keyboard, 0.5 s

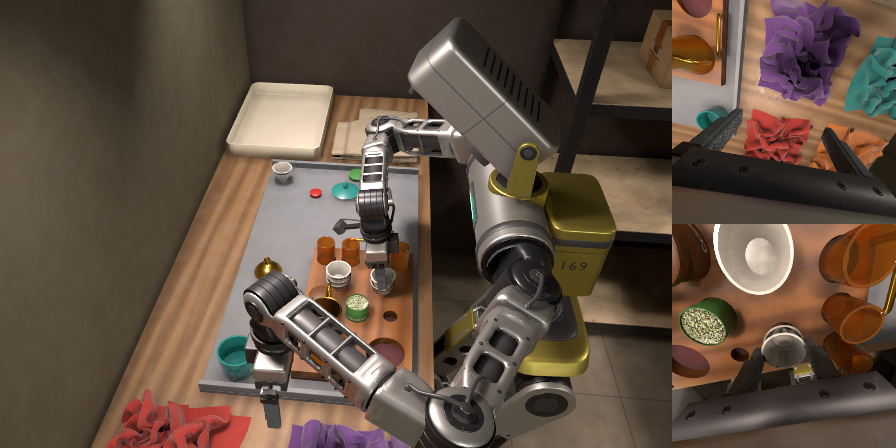R 106 975 971, 15 99 -1, 10 0 99, 56. L -89 811 554, 0 100 0, -10 0 -99, 110. Base. Camera 1063, 0 65 76, 100 0 0

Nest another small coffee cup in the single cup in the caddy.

R> f6 x5
